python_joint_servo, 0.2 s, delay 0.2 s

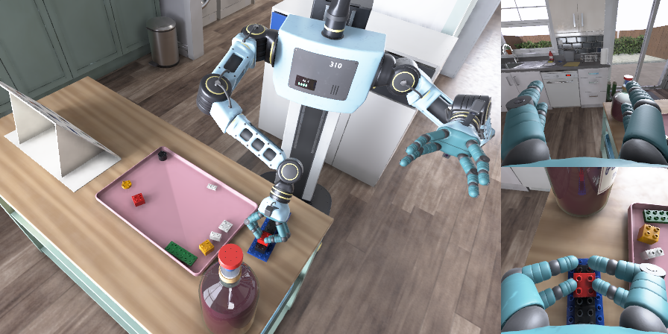R joints 84 12 -107 85 -137 72 7, 590 -20 836, 64 -10 -76, -15 -99 1, 10, tips 19 -15 107, 19 12 107, -19 18 110, -19 -18 109. L joints 13 63 18 132 -121 50 -71, 528 292 1214, 95 -30 -7, -30 -95 -6, 112, tips 19 66 131, 19 -66 131, -19 -66 131, -19 66 131. Torso joints 651. Base. Camera 1054 50 1660, -65 -17 -74, -32 94 6
right.servo_j([1.467, 0.212, -1.866, 1.482, -2.399, 1.255, 0.124])
right.gripper.move(0.010)
right.move_thumb(0.019, -0.015, 0.107)
right.move_index(0.019, 0.012, 0.107)
right.move_middle(-0.019, 0.018, 0.110)
right.move_ring(-0.019, -0.018, 0.109)
left.servo_j([0.223, 1.101, 0.320, 2.303, -2.113, 0.864, -1.233])
left.gripper.move(0.112)
left.move_thumb(0.019, 0.066, 0.131)
left.move_index(0.019, -0.066, 0.131)
left.move_middle(-0.019, -0.066, 0.131)
left.move_ring(-0.019, 0.066, 0.131)
torso.move(0.651)
base.move(0.000, 0.000, 0.000)

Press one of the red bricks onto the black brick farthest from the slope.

right.servo_j([1.465, 0.221, -1.870, 1.492, -2.405, 1.252, 0.129])
right.gripper.move(0.011)
right.move_thumb(0.019, -0.016, 0.107)
right.move_index(0.019, 0.012, 0.106)
right.move_middle(-0.019, 0.011, 0.106)
right.move_ring(-0.019, -0.012, 0.106)
left.servo_j([0.224, 1.101, 0.318, 2.302, -2.113, 0.864, -1.232])
